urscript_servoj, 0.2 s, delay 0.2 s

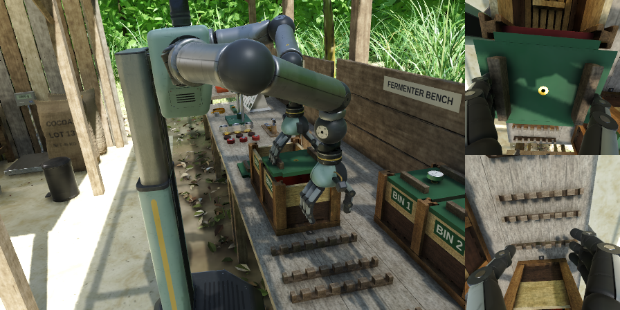R joints 105 72 -125 115 -69 -5 -55, 414 -407 193, 0 -1 -100, -99 -10 0, 90, tips 0 -55 145, 23 53 146, 0 53 147, -23 53 147. L joints 100 -8 -108 97 -69 7 21, 396 -112 236, 1 0 -100, 99 10 1, 126, tips 0 85 139, 23 -82 142, 0 -81 142, -23 -82 142. Torso joints 840. Base. Camera 152 -1165 690, 2 93 -38, 99 -6 -8
servoj([1.8290, 1.2599, -2.1887, 2.0031, -1.2061, -0.0882, -0.9677]) # right
rq_move(74) # right
set_thumb([0.000, -0.055, 0.145]) # right
set_index([0.023, 0.053, 0.146]) # right
set_middle([0.000, 0.053, 0.147]) # right
set_ring([-0.023, 0.053, 0.147]) # right
servoj([1.7403, -0.1401, -1.8914, 1.6952, -1.2115, 0.1154, 0.3607]) # left
rq_move(0) # left
set_thumb([0.000, 0.085, 0.139]) # left
set_index([0.023, -0.082, 0.142]) # left
set_middle([0.000, -0.081, 0.142]) # left
set_ring([-0.023, -0.082, 0.142]) # left
set_torso([0.840])
set_base([0.000, 0.000, 0.0000])

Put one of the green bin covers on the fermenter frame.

rq_move(72) # right
set_index([0.023, 0.053, 0.147]) # right
servoj([1.7390, -0.1367, -1.8931, 1.6971, -1.2107, 0.1130, 0.3590]) # left
set_thumb([0.000, 0.052, 0.150]) # left
set_index([0.023, -0.059, 0.150]) # left
set_middle([0.000, -0.060, 0.150]) # left
set_ring([-0.023, -0.066, 0.148]) # left
